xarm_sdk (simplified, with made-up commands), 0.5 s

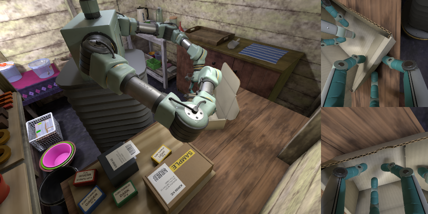R 467 -208 855, 4 8 -100, 77 64 8, 37, tips 0 -28 146, 22 13 146, -22 13 146. L 496 -77 859, -4 -51 -86, -82 50 -26, 45, tips 0 29 146, 27 -16 147, -26 -15 147. Base. Camera 203 -729 1435, 6 73 -68, 99 -15 -6
right.set_servo_cartesian([467.3, -208.4, 855.0, 175.1, -2.1, 129.8])
right.set_gripper_position(219)
right.move_thumb(0.0, -27.9, 146.1)
right.move_index(22.5, 12.8, 145.5)
right.move_middle(-21.9, 12.5, 145.7)
left.set_servo_cartesian([496.2, -76.7, 858.9, -163.1, -26.3, -129.1])
left.set_gripper_position(267)
left.move_thumb(0.0, 29.3, 146.4)
left.move_index(27.4, -15.8, 147.0)
left.move_middle(-26.2, -14.9, 146.9)
base.move(0.0, 0.0, 0.0)

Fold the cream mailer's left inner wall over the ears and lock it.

right.set_servo_cartesian([471.8, -197.9, 859.8, 177.5, -14.9, 108.7])
right.set_gripper_position(140)
right.move_thumb(0.0, -18.5, 144.1)
right.move_index(14.6, 7.9, 143.1)
right.move_middle(-13.7, 7.7, 143.3)
left.set_servo_cartesian([496.6, -77.2, 858.4, -163.2, -26.3, -129.1])
left.set_gripper_position(176)
left.move_thumb(0.0, 29.2, 146.3)
left.move_index(22.1, -13.1, 145.4)
left.move_middle(-24.9, -14.7, 146.0)
base.move(0.1, -0.1, 0.0)
